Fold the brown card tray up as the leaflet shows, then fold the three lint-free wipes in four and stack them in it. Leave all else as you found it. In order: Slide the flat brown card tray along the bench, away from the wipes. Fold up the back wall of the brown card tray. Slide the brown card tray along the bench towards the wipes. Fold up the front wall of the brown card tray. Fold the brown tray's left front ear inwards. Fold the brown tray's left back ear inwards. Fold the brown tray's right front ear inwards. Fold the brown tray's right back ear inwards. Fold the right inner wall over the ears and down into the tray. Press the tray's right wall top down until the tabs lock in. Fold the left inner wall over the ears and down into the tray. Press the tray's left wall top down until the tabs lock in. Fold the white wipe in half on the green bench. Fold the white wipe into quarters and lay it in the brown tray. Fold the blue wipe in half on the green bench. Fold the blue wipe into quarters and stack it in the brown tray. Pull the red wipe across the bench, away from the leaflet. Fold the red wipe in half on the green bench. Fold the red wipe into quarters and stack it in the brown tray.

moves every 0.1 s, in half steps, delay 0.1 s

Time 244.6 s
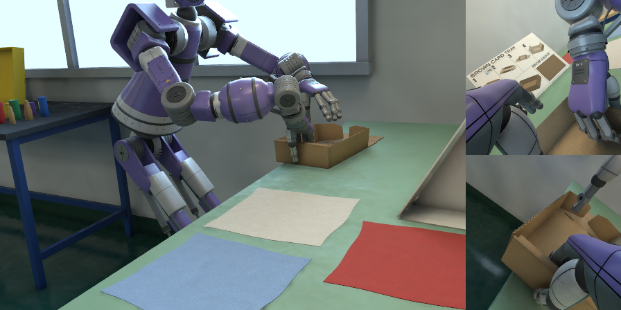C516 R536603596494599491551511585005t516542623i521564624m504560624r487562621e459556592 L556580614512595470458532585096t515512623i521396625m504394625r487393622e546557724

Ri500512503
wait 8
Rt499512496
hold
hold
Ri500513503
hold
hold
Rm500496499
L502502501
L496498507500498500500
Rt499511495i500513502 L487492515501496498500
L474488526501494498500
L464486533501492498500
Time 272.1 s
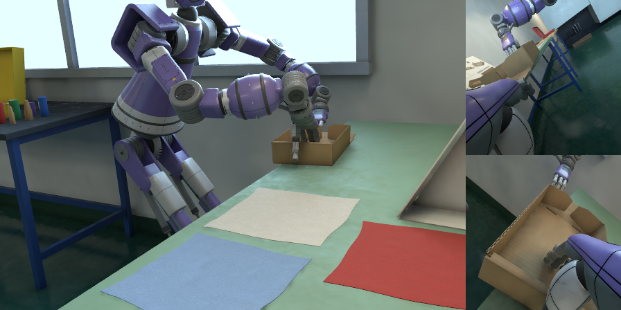C516 R540601600495599490544511589096t515488623i521606624m504606625r487607621e464555594 L566622708491594467525534591096t515536606i521370607m504370608r488369604e537540782

R501500502500504500500 L492500485
L494500490
hold
hold
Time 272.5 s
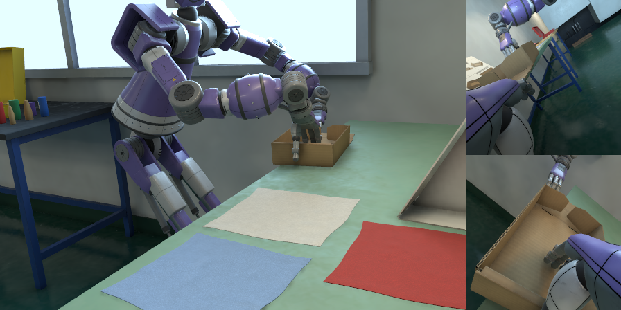C516 R541600600495599490546511588096t515488623i521606624m504606625r487607621e464556594 L564622705491594467525534591096t515536606i521370607m504370608r488369604e537540781

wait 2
R500506500
R500512500
R500516500
R500516500
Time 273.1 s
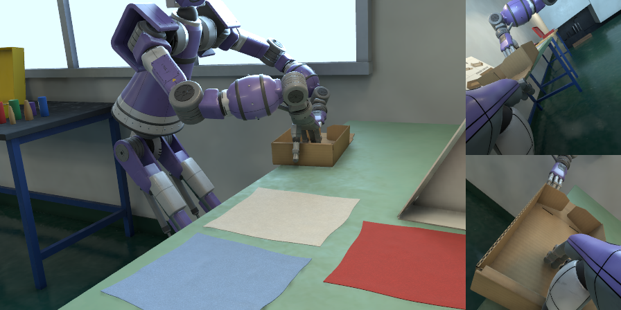C516 R541601600495599490546511588096t515487623i521606624m504606625r487607621e464556594 L564622705491594467525534591096t515536606i521370607m504370608r488369604e537540781

R500518500
hold
hold
Rm499501501 L498496493e495506503
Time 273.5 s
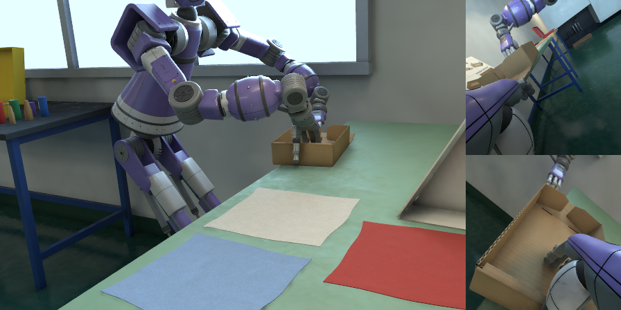C516 R541602600497600492546509588096t515487623i521606624m505606625r487607621e464556594 L564622705491594467525534591096t515536606i521370607m504370608r488369604e537541781

L496490486500498500500e492504506
R498518499 L497480487e493496510
L502468494
Rt500502500m498502501 L503460497
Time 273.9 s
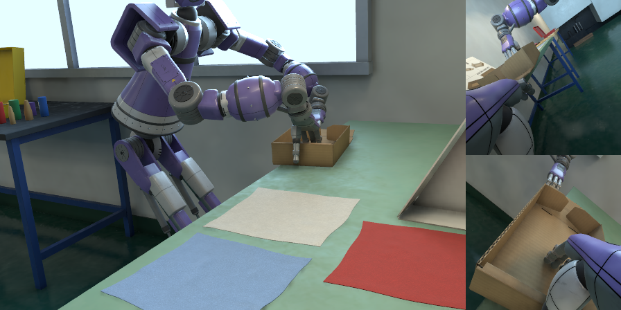C516 R541602600497600492546508588096t515487623i521606624m505606625r487607621e464556594 L563620703491594467524534591096t515536606i521370607m504370608r488369604e536541782

L504454495
L503454490
L505454489502502501500
Rt500499500 L506456485502504499500
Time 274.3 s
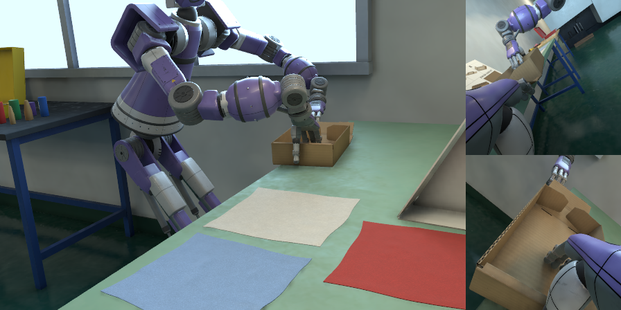C516 R541602600498600492546508588096t515489623i521606624m505605625r487607621e463557594 L564611702491594467524534591096t515536606i521370607m504371609r488369604e536536785

R500518500 L511458482502504499500m500498498
Rm498503502 L514460479504504499500m500497498
L518462474504504499500
R498518499 L518464472504506499500m499496497
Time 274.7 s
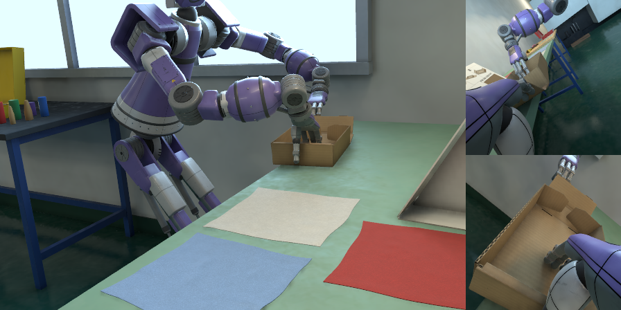C516 R541602601498600493546508588096t515488623i521606624m504605625r487607621e464557594 L565603699492595470527531591096t515536606i521370607m505372609r488369604e537533785

Rm498505501 L519468470504506499500m499496497
L519472470504504499500
Rm497505500 L516476471504504499500
L515480475504504499500m499497499
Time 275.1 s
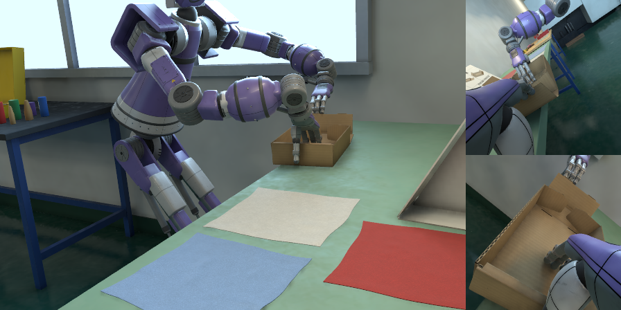C516 R541602601498600493546507588096t515488623i521606624m504605626r487607621e463557594 L569596694491596473531528591096t515536606i521370607m504370607r488369604e540533781

Rm497506500 L512488480
L508494488i499499499
hold
Li499497498m500501501
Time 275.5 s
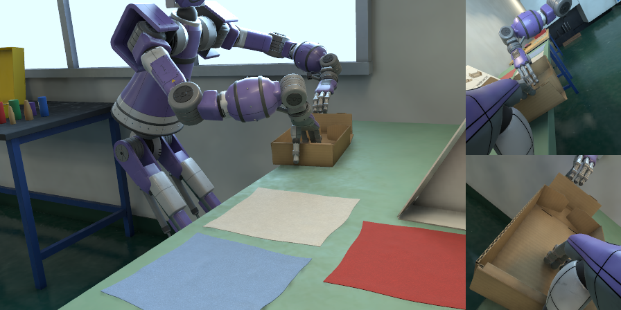C516 R541602600498600493546507588096t515488623i521606624m504605626r487607621e463557594 L571593690491596475533526591096t515536606i522372608m503367607r488369604e543533778

Rm498506500 Lm501502501
L502500499t500497503i499500501m501505504r500503503
L503494490500502500500t500492508i499507506m500510508r500509507
Rm498507499 L503486482500504500500t500488510i500511509m500512510r500512510e510492488
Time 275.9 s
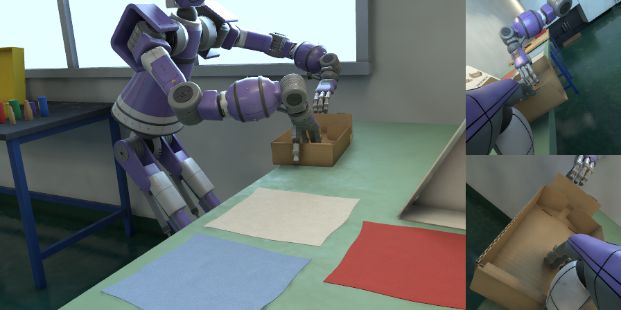C516 R541602600498600493546507588096t515488623i521606624m504605626r487607621e463557594 L571592690491596475533526591096t515535607i521373610m504371609r488371606e543533778

L504480472499502502500i500511508m500512509r500512509
L503474466498500501500t501492505i500511507m500512508r500512508
L501474461498500501500i499510506m500512507r500512507
L498476462498500501500t500496502i499507504m500512505r500512505
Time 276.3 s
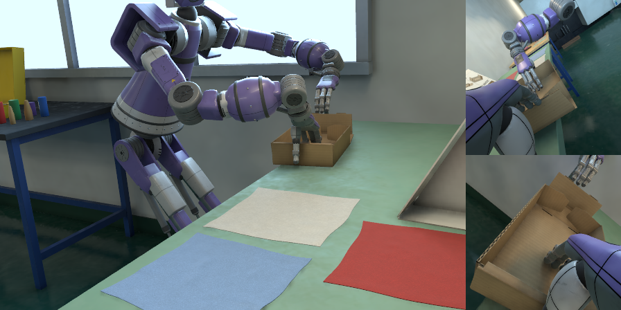C516 R541602600498600493546508588096t515488623i521606624m504606625r487607621e463556594 L571587684490596474535527590096t515523617i521390621m504387621r488386618e545533775

L498480462495500503500t500496502i500510503m500512502r500511503
L498484462t500494504i500509502m500510501r500510501
Rm497507501 L497488460496500501500t500492504i500506501
L495490459496500501500t500490504
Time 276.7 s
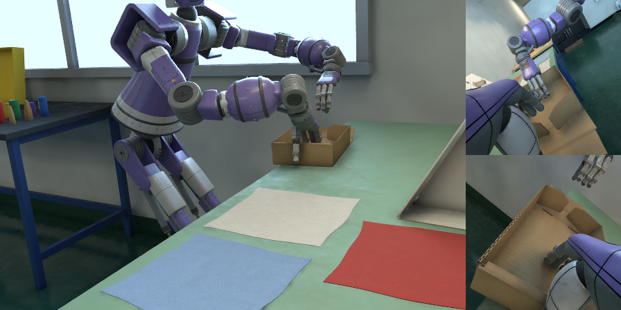C516 R541602600498600493546508588096t515488623i521606624m504606625r487607621e463557594 L570583676489595472534530589096t515517621i521401625m504401625r488401622e547533771

L495490459495500503500t500488502r500501500
L495492459493500502500t500493502i500505501m500503500
L493496459493500502500t500497500i500501500m500501500
L492502462493500502500t500494501i500502500m500501500e508506479
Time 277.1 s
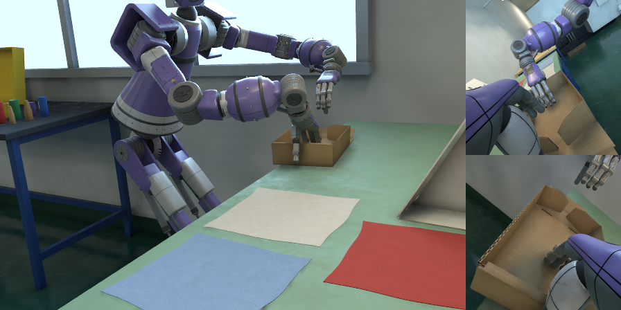C516 R541602600498600493546507588096t515488623i521606624m504606626r487607621e463556594 L568581667488594468534534588086t515505625i521405626m504404625r488402621e549535766

L490504462493500502500t500486502i500505501m500503500
Rm498507499 L490506462493498502500t499500500i500498500m500499500
L488510461493500504500t500504499
L489512464493500504500
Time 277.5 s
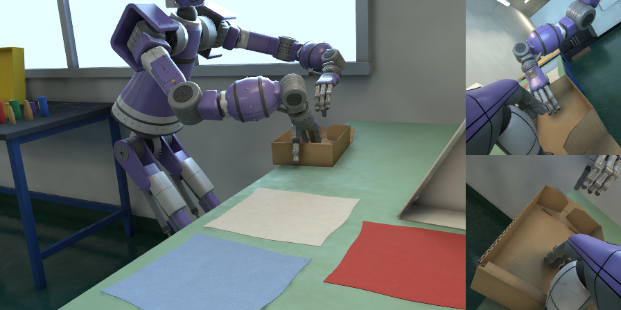C516 R541602600498600493546507588096t515488623i521606624m504606626r487607621e463557594 L566582659487592464533539586079t515499626i521406626m504405625r488402621e551537761

L491514464493500504500
L493518467493500502500
L494522471
L494526476
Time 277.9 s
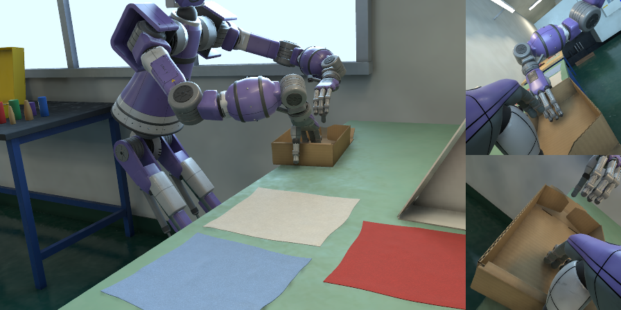C516 R541602600498600493546508588096t515488623i521606624m504606625r487607621e463557594 L563585652484590459532544584085t515503624i521403626m504403625r488402621e551541756

L497526481502500499500
L499526483505500497500
L501526488509500496500
Rm498507500 L500524492514500496500e511484484
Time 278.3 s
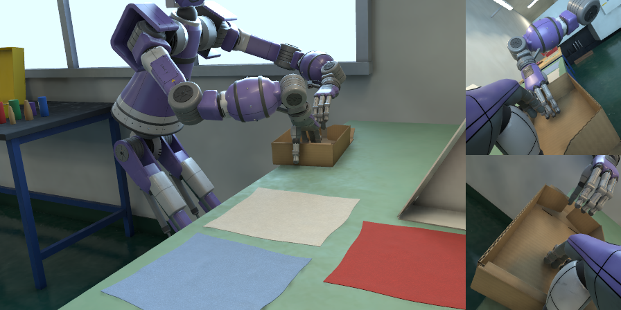C516 R541602600498600493546508588096t515488623i521606624m504606625r487607621e463557594 L563590648485591461533541585085t515503624i521403626m504403625r488402621e551544752

L501518496516498494500e512478487
L502512499514498494500
hold
L502504501
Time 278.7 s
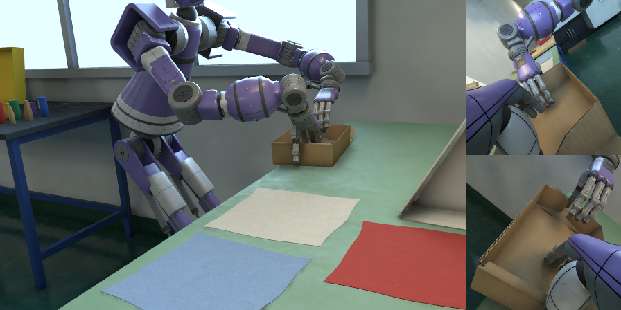C516 R541602600498600493546508588096t515488623i521606624m504606625r487607621e463556594 L563593648489595471534531589085t515503624i521403626m504403625r488402621e553541749

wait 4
L504502499
hold
hold
hold
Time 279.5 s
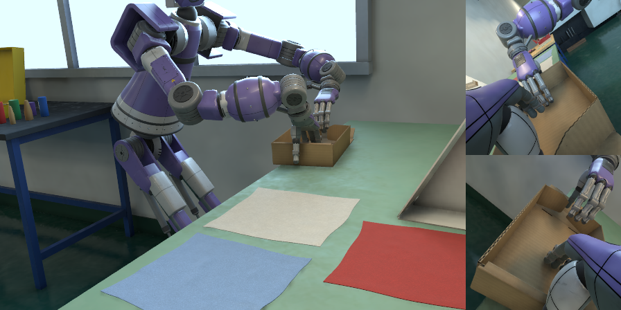C516 R541602600498600493546507588096t515488623i521606624m504606625r487607621e463557594 L563593648489595471534531589085t515503624i521403626m504403625r488402621e553541749

L502486501504496499500t500495500i500504500m500505500r500506500
L503470503506492500500t500489500i500510500m500511500r500511500
L505454505509486498500t500488500i500510500m500512500r500512500
L506452508511482499500t500489500i500510500m500512500r500512500
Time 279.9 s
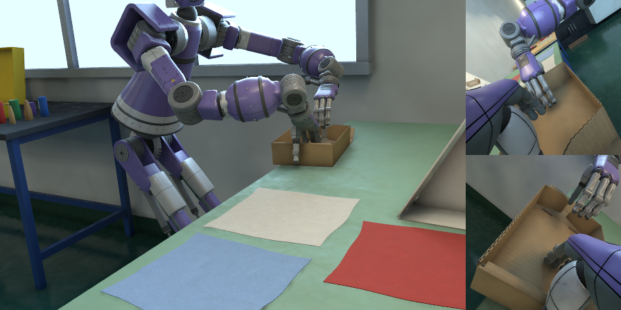C516 R541602600498600493546507588096t515488623i521606624m504606625r487607621e463557594 L563589648491596473530529591070t515496625i521410626m504411625r488411621e554538750

L506466508511476499500t500489500i500510500m500512500r500512500
Rm497507499 L506488510508472500500t500490500i500510500m500512500r500512500
L506500508508470500500t500491500i500511500m500510500r500510500e504466516
L506500508508468500500t500492500i500506500m500505500r500505500
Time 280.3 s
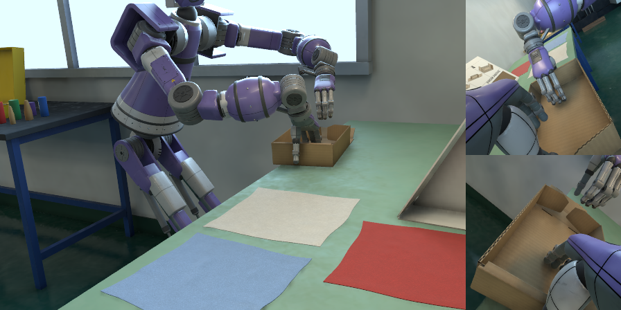C516 R541602600498600493546507588096t515488623i521606624m504606625r487607621e463557594 L564584651496598479514522597043t515483625i521423626m504426625r488426622e555531754

Rm497508500 L507500506506466502500t500497500i500506500m500503500r500503500
L507500506506466502500t500497500
L505502505506468502500t500496499i500505499m500502499
L507502506508468502500t500498500i500501500m500501500
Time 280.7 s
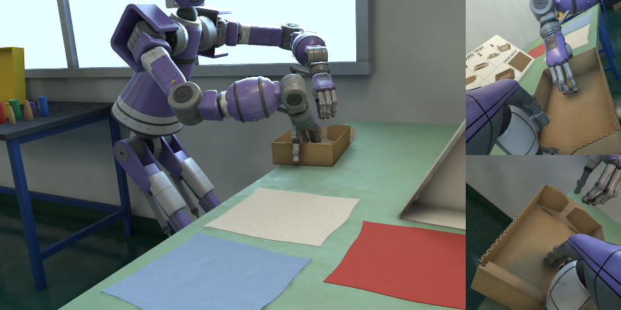C516 R541602600498600493546508588096t515488623i521606624m504606625r487607621e463557594 L565583652500599483491517598032t515477625i521430626m504430625r488430622e555525756

L507502506508466502500
Rm498507500 L507500504506466500500
L507500506506466500500
L507500506506466502500
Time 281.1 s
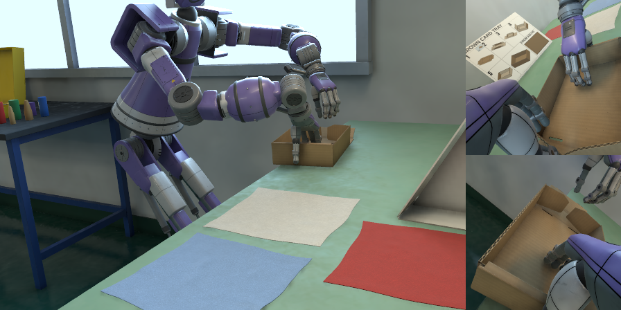C516 R541602600498600493546507588096t515488623i521606624m504606625r487607621e463557594 L566583654503599488468512594030t515476625i521431626m504431625r488430622e555526756

L507502506506466502500
L509502507506466502500e503502488
L507504510506468502500
L509506513503468503500
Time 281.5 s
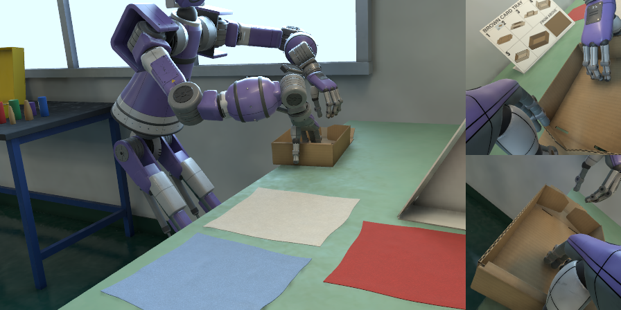C516 R541602600498600493546507588096t515488623i521606624m504606625r487607621e463557594 L568583655504600493446508583030t515476625i521431626m504431625r488430622e555528755

L507508512503466503500
L509512513503466503500
L509514513504466501500
L507518512502468501500
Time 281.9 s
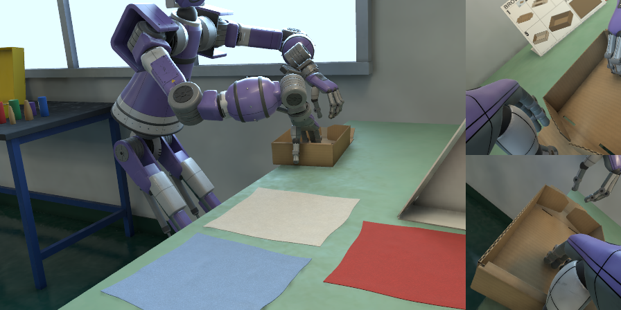C516 R541602600498600493546507588096t515488623i521606624m504606625r487607621e463557594 L569585659504600496427506568030t515476625i521431626m504431625r488430622e555530753

L506520510501468502500
L505524505503468503500e503512476
L504532501504472501500e501514473
Rm498508500 L502540499502476501500e499520475
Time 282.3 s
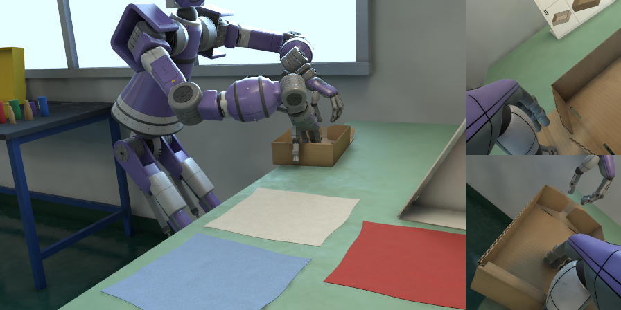C516 R541602600498600493546508588096t515488623i521606624m504606625r487607621e463557594 L570589660503600498413503550030t515476625i521431626m504431625r488430622e555533750

L501542498500484500500
L499538496500490500500
L501524496500494500500
hold
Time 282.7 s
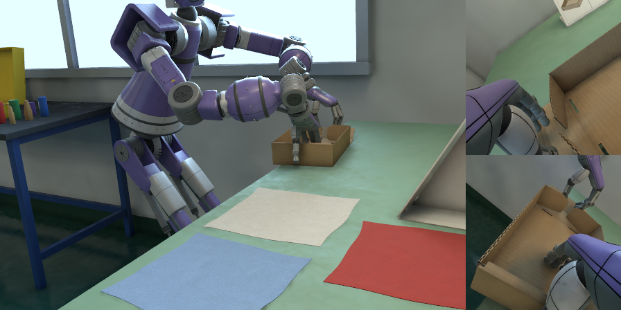C516 R541602600498600493546507588096t515488623i521606624m504606626r487607621e463557594 L569597660503600499408503540030t515476625i521431626m504431625r488430622e555537745

hold
hold
L497502487t500505500i500495500m500495500r500495500
L493502475t500510500i500490500m500489500r500490500
L487502465t500515500i500485500m500485500r500487500
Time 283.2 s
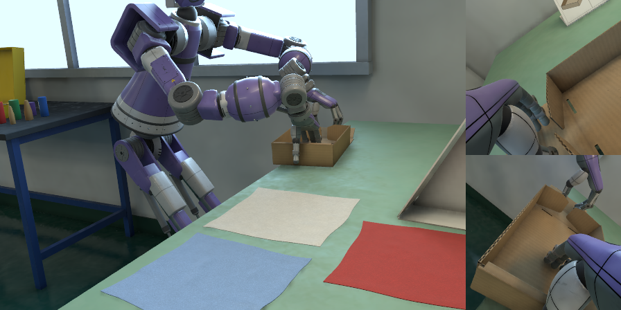C516 R541602600498600493546507588096t515488623i521606624m504606626r487607621e463557594 L569597658503600499408503539035t515478625i521428626m504428625r488427622e555538744

L484502460t500517500i500483500m500483500r500485500
L483502458t500518500i500483500m500483500r500483500
Rm498508499 L483500458t500517500i500483499m500483500r500485500e500502454
L483500458t501518497i500481496m500483499r500482499
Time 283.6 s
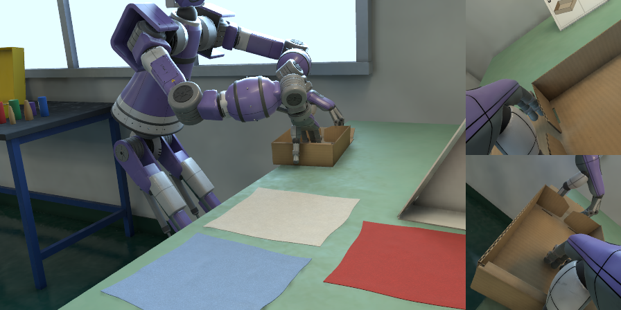C516 R541602600498600493546507588096t515488623i521606624m504606626r487607621e463557594 L565597650503600499408503539078t515499625i521406626m504407626r488407622e555540736

L486500463t501519494i501481494m500486498r500484498
L488502470t501516494i501484494m500491498
L491502474t502513494i501489495
Rm497507499 L493500479t502509495i501494497r500499499
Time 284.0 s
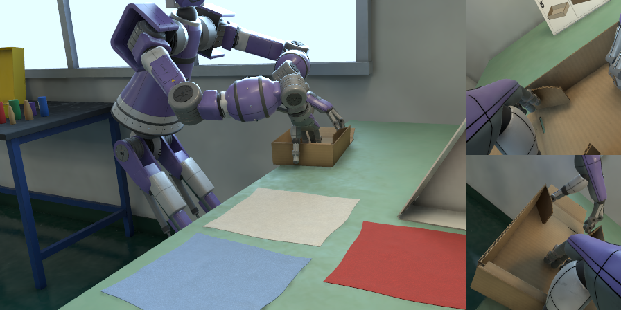C516 R541602600498600493546508588096t515488623i521606624m504607625r487607621e463557594 L562597643503600499408503539096t514519620i521385620m504390624r488389620e554541728

L496502484t503505497i501498499
L497502487t504503498i501499499
L497502489t503501499i501501500
L497502489t501500499i501504501m500501500
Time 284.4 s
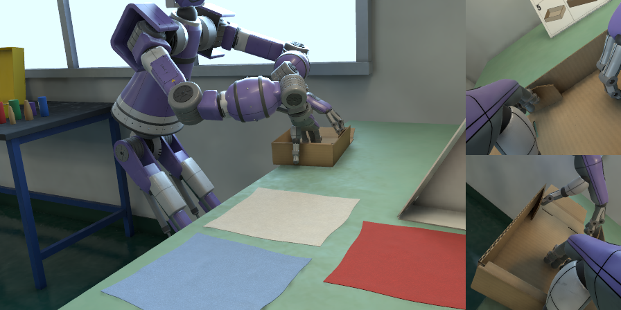C516 R541602600498600493546508588096t515488623i521606624m504607625r487607621e463557594 L561597640503600499408503539096t517524617i521385620m504390624r488389619e554541725

L496502491t498491503i500508502m500503500
L498502491t498483506i500511503m500506501
Rm498507500 L500502492t499481506i500509502m500506501
L500502492i500503500m500503500
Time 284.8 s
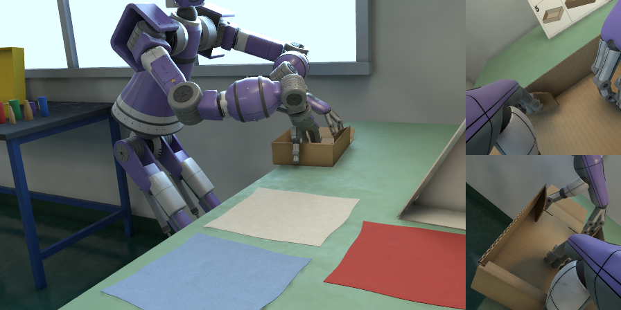C516 R541602600498600493546508588096t515488623i521606624m504607625r487607621e463557594 L560597638503600499408503539096t515512622i521401626m504394624r488389619e553542723

L498500493i500496498m500499500
L498500493t500501500i500492497m500497500
L498500491t500506499i500490496m500496499
Rm498507500 Lt500508498i500490496m500496499
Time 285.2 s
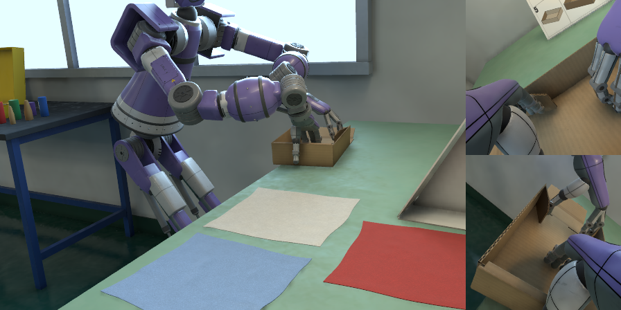C516 R541602600498600493546508588096t515488623i521606624m504607625r487607621e463557594 L559597637503600499408503539090t515504624i521403627m504395625r488389619e553542721

L499502496t500508498
L501502496i500492497m500497500
L501502496t500505499
hold
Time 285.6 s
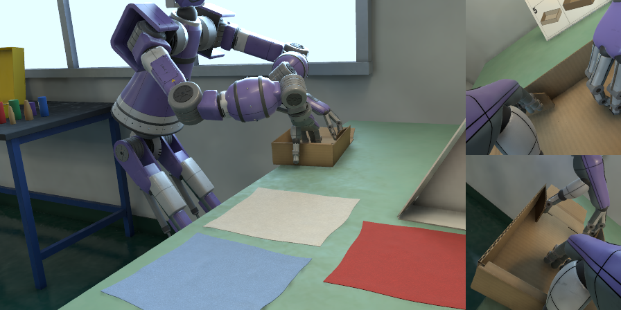C516 R541602600498600493546508588096t515488623i521606624m504606625r487607621e463557594 L559597636503600499408503539096t515511622i520397625m503392624r488389619e553542720

Lt501503499m501499499
Lt500503499i501495497
hold
hold
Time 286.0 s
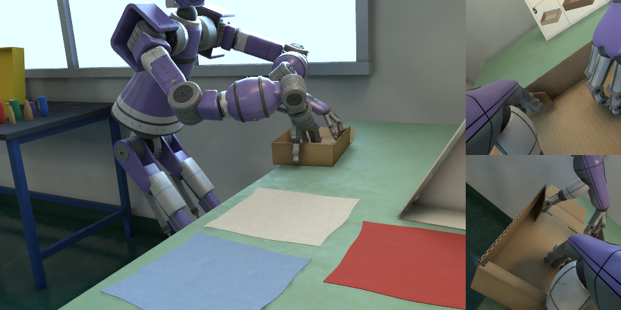C516 R541602600498600493546508588096t515488623i521606624m504606625r487607621e463557594 L559597636503600499408503539096t515515621i521396625m504391623r488389619e553542720

hold
L502484499t500502499i500494497m500497499r500499499e505484497
L502464499t500509497i500491495m500491495r500492495
Rm498507500 L502448499t505518490i500481488m500484490r500484489
